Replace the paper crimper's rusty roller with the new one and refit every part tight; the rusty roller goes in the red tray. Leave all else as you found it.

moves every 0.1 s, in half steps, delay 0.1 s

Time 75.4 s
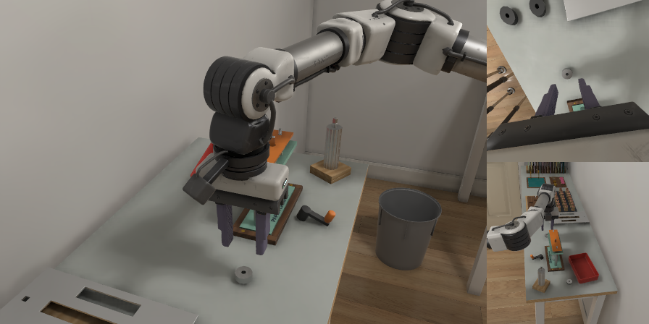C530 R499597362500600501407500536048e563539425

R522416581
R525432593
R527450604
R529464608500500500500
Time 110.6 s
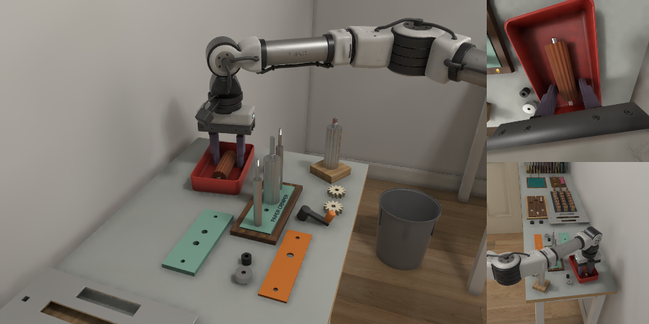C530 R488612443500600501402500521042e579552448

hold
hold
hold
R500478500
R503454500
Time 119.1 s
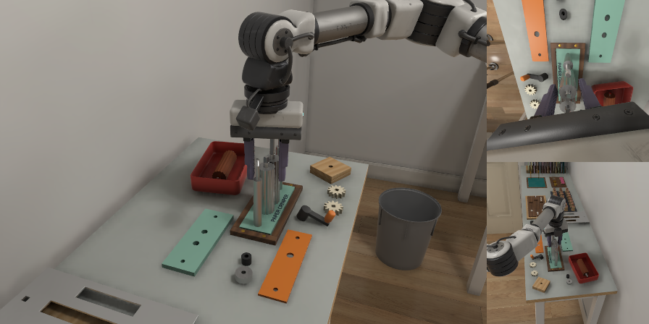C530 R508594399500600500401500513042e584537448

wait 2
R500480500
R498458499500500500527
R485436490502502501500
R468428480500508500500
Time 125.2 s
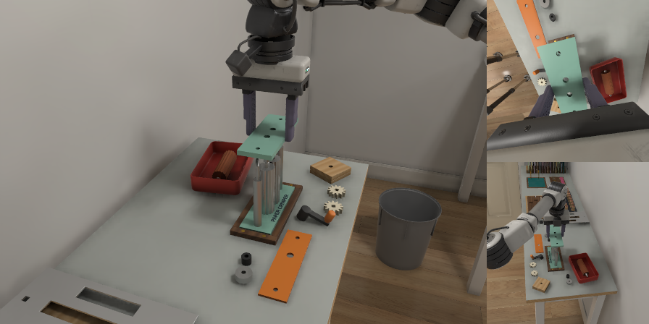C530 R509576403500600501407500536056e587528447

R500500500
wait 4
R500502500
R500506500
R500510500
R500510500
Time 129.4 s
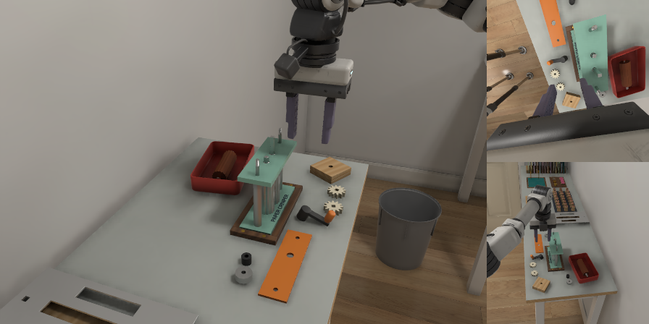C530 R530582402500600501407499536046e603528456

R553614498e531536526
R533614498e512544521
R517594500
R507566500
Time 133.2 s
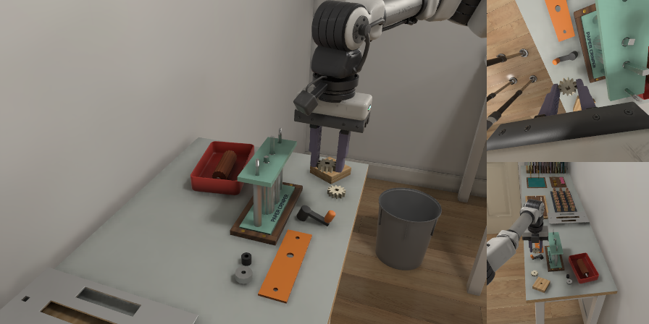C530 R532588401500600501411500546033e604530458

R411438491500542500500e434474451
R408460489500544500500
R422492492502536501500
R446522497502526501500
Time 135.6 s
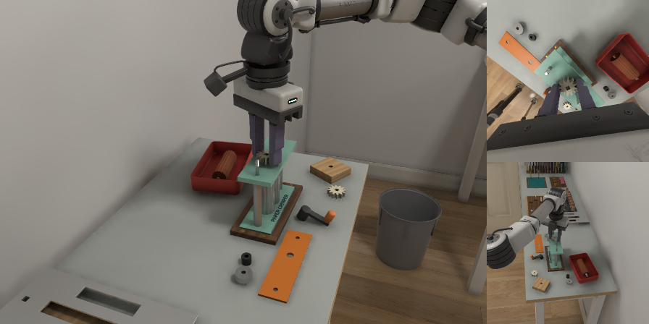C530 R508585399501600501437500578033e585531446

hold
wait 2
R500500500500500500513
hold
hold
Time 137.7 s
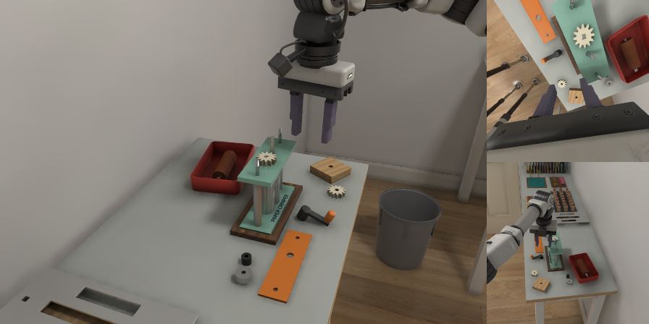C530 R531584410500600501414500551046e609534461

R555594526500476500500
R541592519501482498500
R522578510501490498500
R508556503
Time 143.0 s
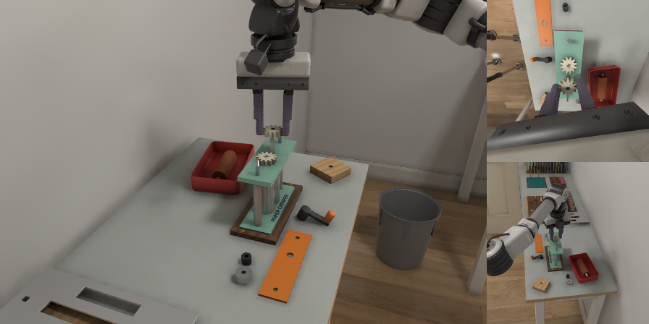C530 R510577406500600501401500512033e589533450

R499512502
R499512502
R500512500
R500512500
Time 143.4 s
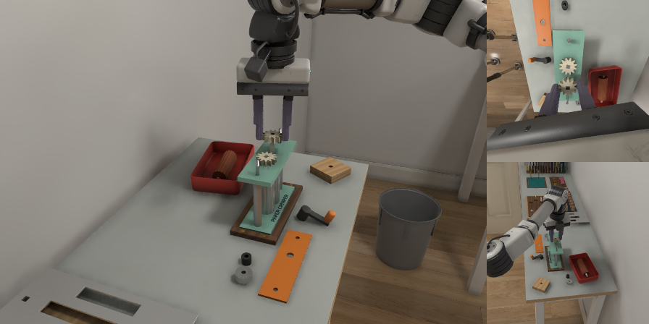C530 R510580406500600501401500512033e589534451

R500512500
R500512500
R500512500
R500510500
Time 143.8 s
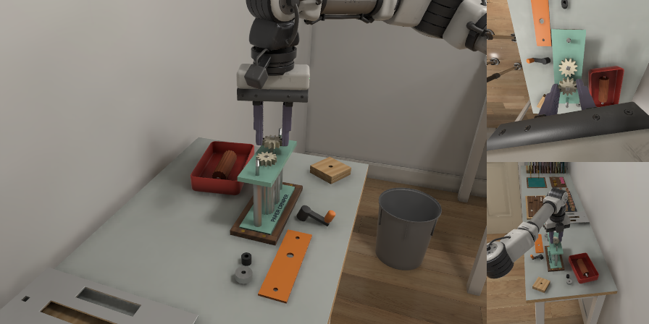C530 R510582406500600501401500512033e588535451

R500510500
R500512500
R500512500
R500512500
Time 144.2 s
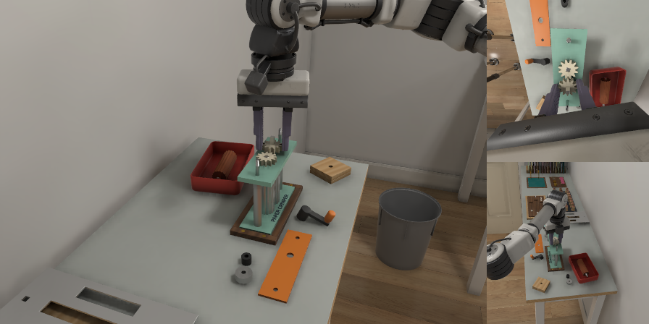C530 R510585406500600501401500512033e588536451

R500508500
R500504500
hold
hold
R500500500500500500513
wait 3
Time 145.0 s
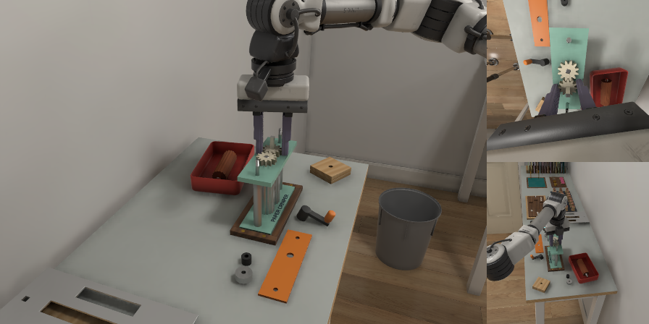C530 R510586406500600501401500512033e588536451

hold
hold
hold
hold
R498478499
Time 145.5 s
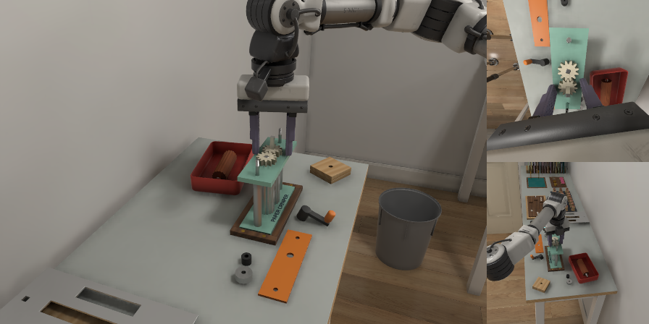C530 R510586406500600501401500512046e588536451

R497458491500502500480
R489458460500508500500
R478474424500514500500
R468498399500518500500
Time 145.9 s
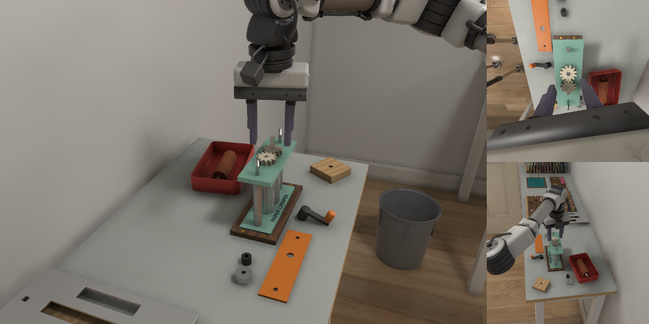C530 R509579401500600501401500516046e586533449

R466524388500520500500
R468552392500522500500
R470574403500520500500
R476592427499514502500
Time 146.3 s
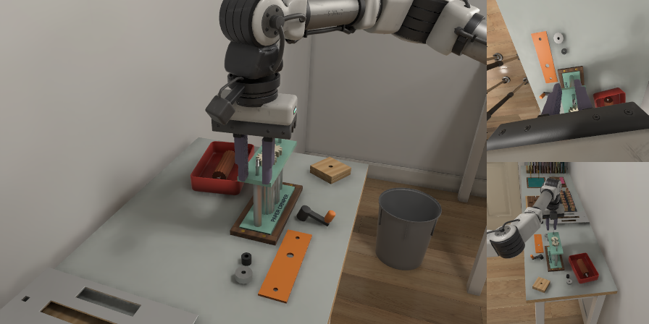C530 R501588376500600502405500532026e570535434

R484602450499510502500
R492590473
R497566491
R501534498
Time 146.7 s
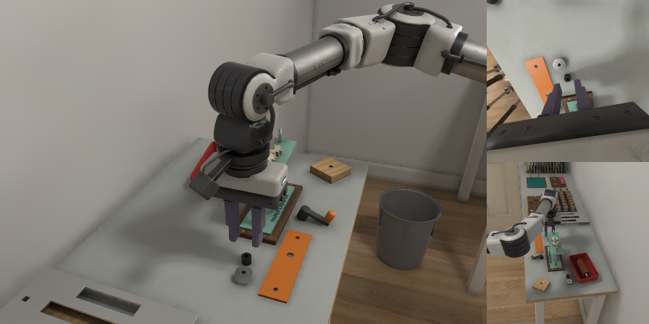C530 R499605369500600501407500536026e565542430

R502512501
hold
hold
hold
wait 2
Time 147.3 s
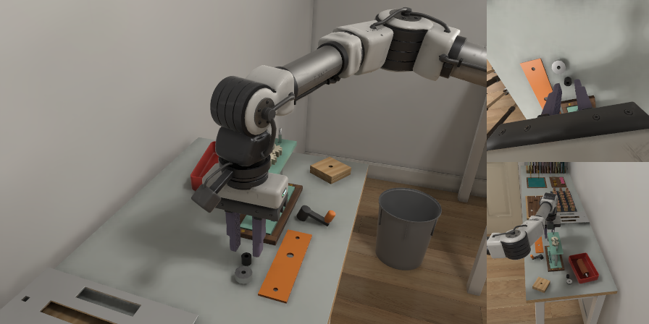C530 R499608369500600501407499536026e565544431

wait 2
R500510500
R500522500
R500528500
R498524499
R498514499
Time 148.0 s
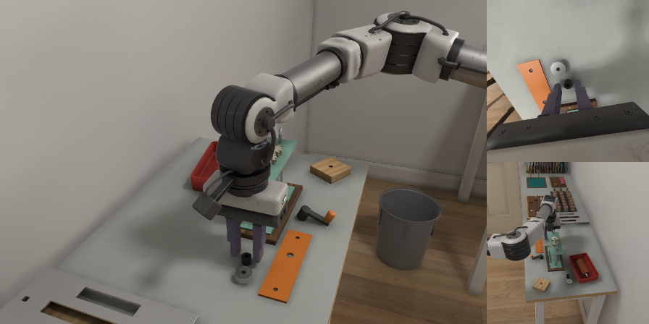C530 R499612369500600501407500536026e565546431

hold
hold
R502500501500500500474
hold
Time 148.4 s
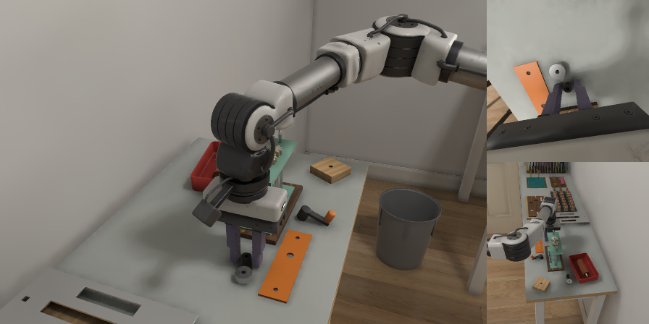C530 R499613369500600501407499536026e565547431

hold
hold
hold
hold
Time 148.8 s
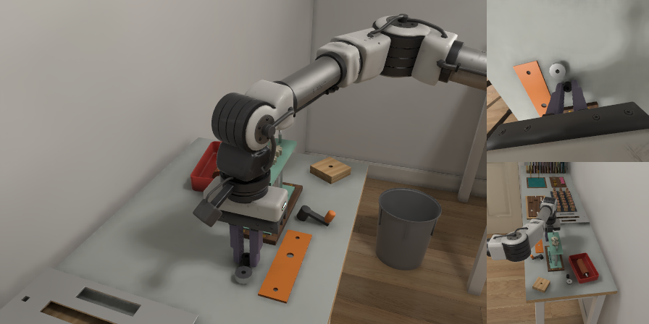C530 R499613369500600501407499536015e565547431

hold
hold
R499478502
R499450502
R501416506
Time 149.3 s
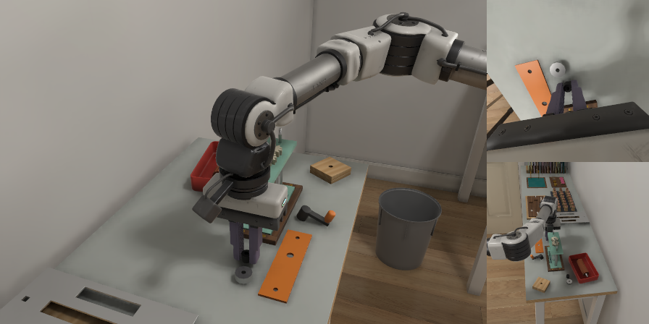C530 R499609369500600501407499536015e565544431

R504396512
R507386529
R509388543
R515404562
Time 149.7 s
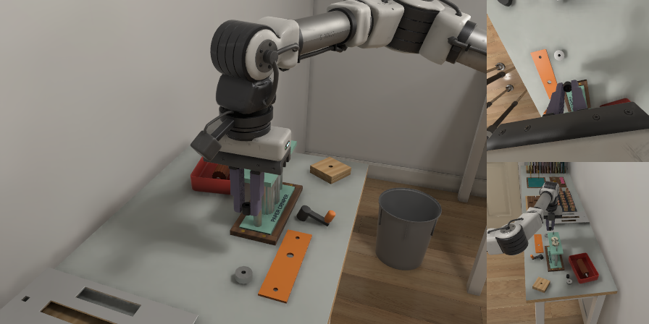C530 R500589373499600501407499536015e568536432

R517426573
R516464567
R511496547
R506510523
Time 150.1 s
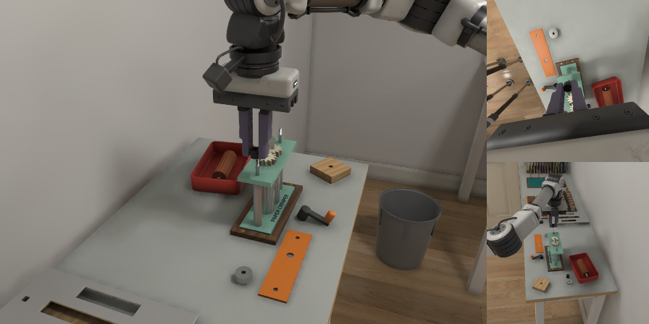C530 R503576387500600501407499536015e576529438

hold
hold
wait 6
R500502500
R500506500498500499500
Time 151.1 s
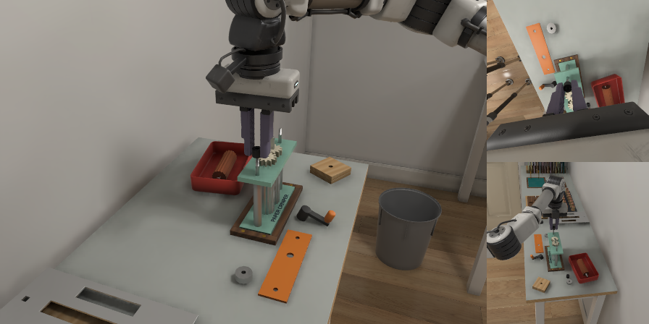C530 R504577389500600501407499536015e578530440

R500510500
R500512500
R500512500
R500512500
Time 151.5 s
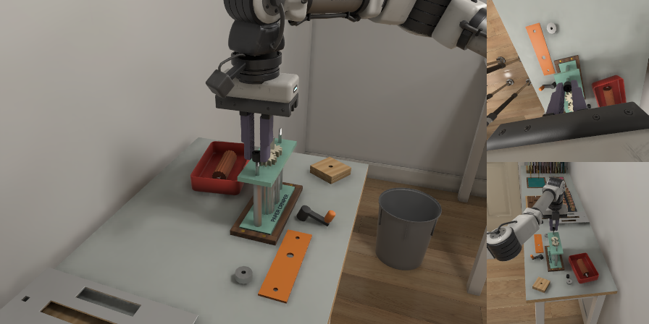C530 R504579388500600500407500536015e577531440

R499512502
R499512502
R500512500
R500514500
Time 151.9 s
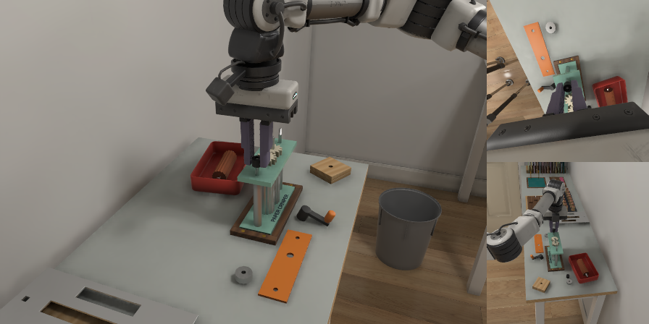C530 R504581389500600500407500536015e577532441

R500516500
R500500500
hold
hold
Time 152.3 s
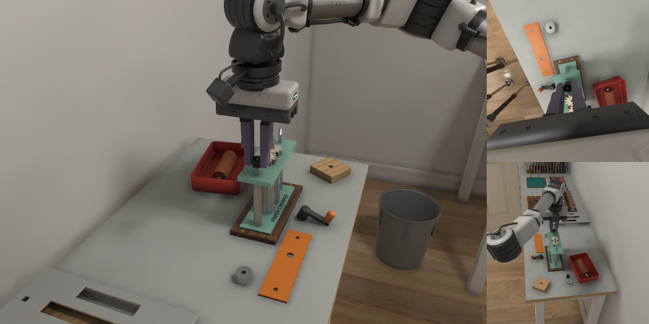C530 R504581389500600500407500536015e577532441

hold
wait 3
R502502501
hold
R502502501
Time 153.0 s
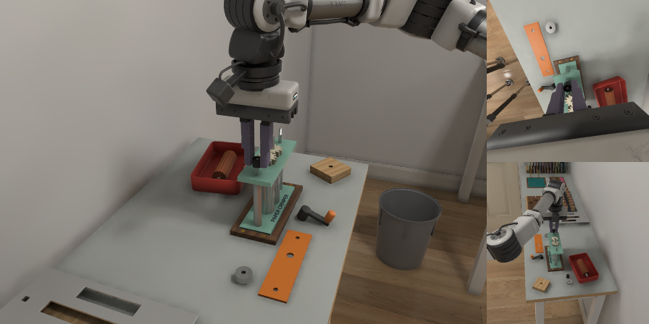C530 R504582389500600500407500536015e577532441

hold
R499500502
hold
R497500500
R498500499
R500502500
hold
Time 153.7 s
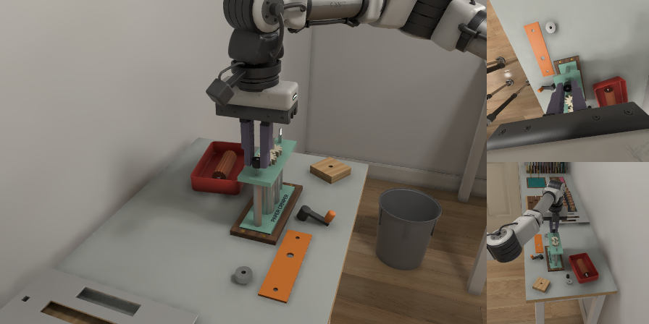C530 R504582389501600500407501536015e577532441

R502506501
R500508500
R500510500
R500510500
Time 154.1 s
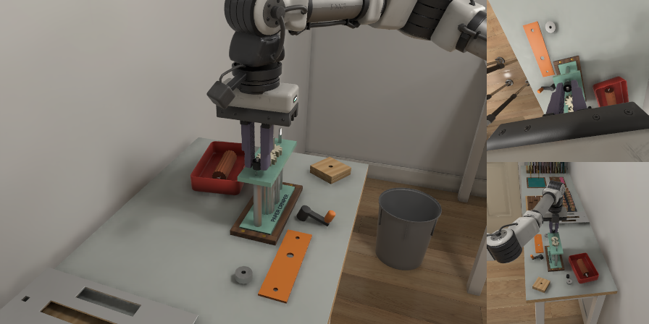C530 R504583389500600500407500536015e577533441

R500510500
R499508502
R499508502
R500508500
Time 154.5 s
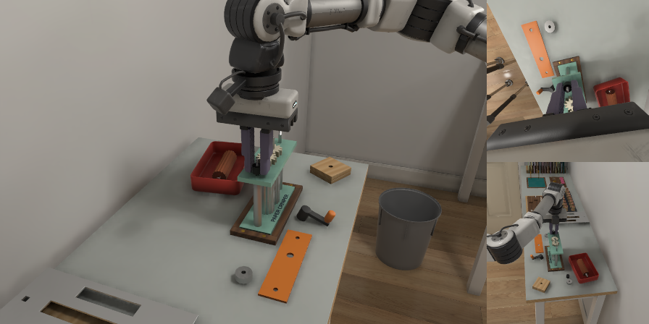C530 R504585389500600500407500536015e577534441

hold
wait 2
R499500502500500500511
hold
hold
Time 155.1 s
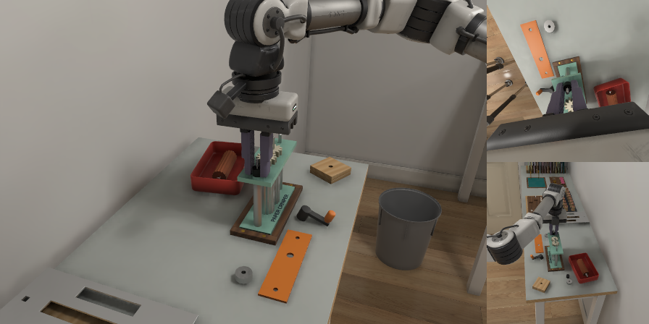C530 R504586389500600500407500536015e577534441

hold
hold
hold
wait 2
R501480498
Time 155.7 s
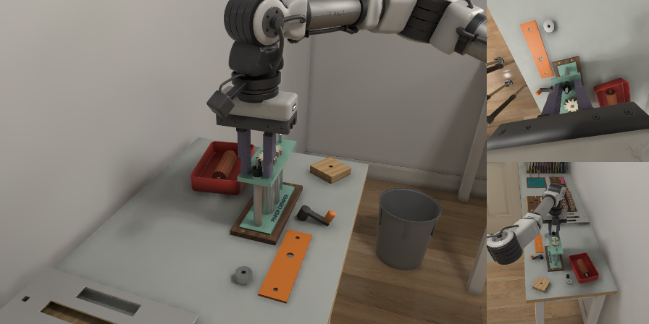C530 R504586389500600500407500536026e577534441

R502458501
R502444511
R504448529
R507462563
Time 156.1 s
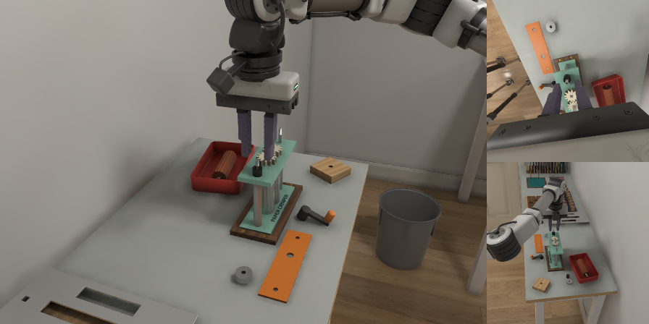C530 R504576392500600500407500536026e579530441

R512476594
R515496615
R514512620
R515534615
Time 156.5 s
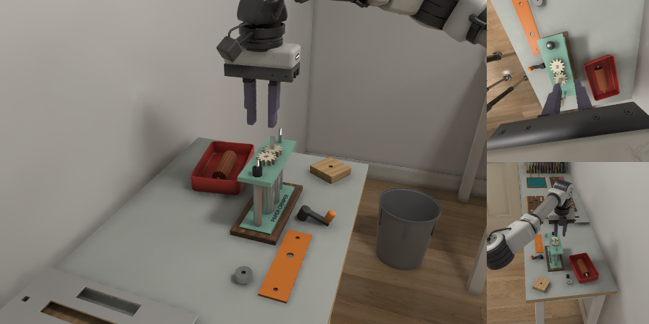C530 R507574414500600500407500536026e589531449

R513552607
R512576591
R509592575
R506602551
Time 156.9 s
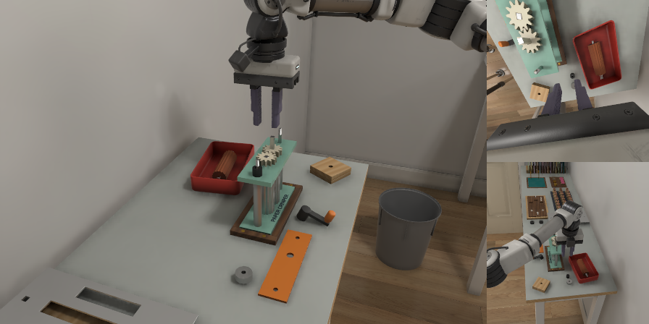C530 R509589433501600500407501536026e596539457

R505602528
R502586511
R500560503
R500530500
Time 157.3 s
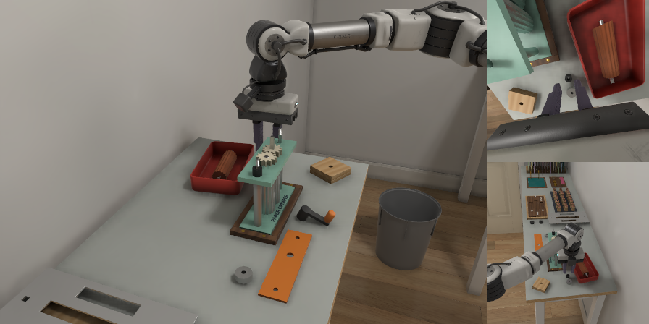C530 R510606437501600500407501536026e598546459

R500510500
hold
hold
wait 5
R500510500
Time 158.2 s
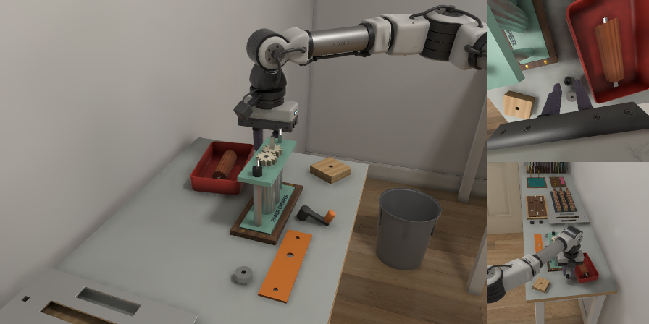C530 R510608437501600500407500536026e597548460

R500522500
R498528499
R500526497
R501516498
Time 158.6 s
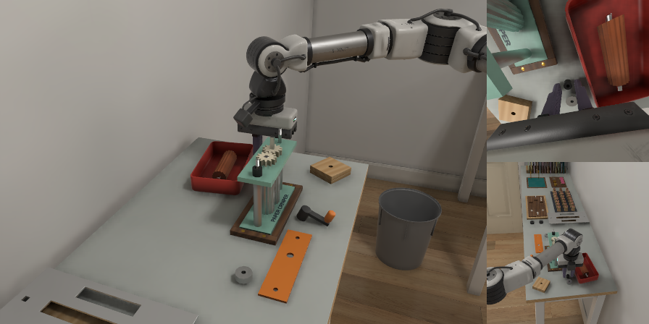C530 R509612437501600500407500536026e597550460

R500506500502500501500
hold
R500498500500500500474
hold
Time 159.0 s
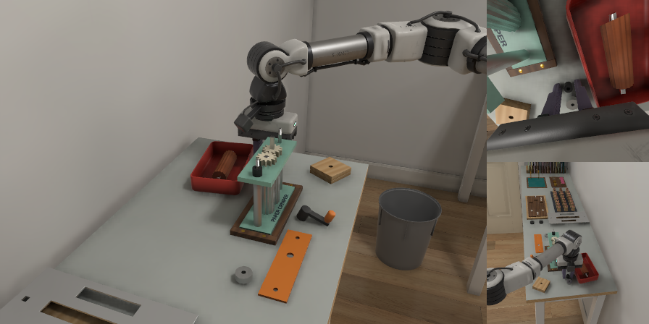C530 R510614437500600501407500536026e597551460

hold
hold
hold
hold
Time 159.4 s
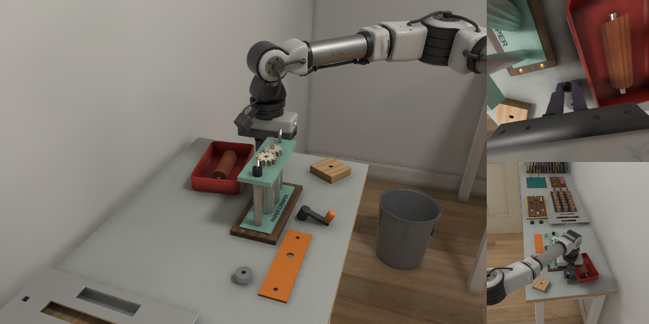C530 R510613437500600501407500536015e597551460

hold
hold
R500478500
R501450498
R502416494
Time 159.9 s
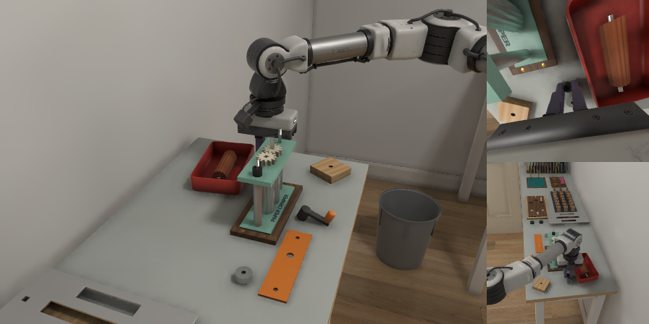C530 R509610437500600501407500536015e597550460

R503396485
R508384471
R511388456
R516404435
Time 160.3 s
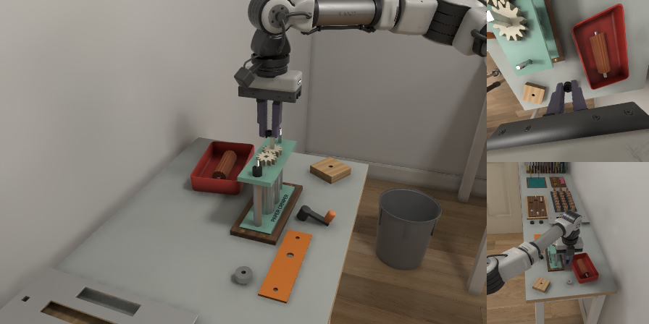C530 R511588433500600501407500536015e598540458

R519426421
R516464428
R511498449
R506510475
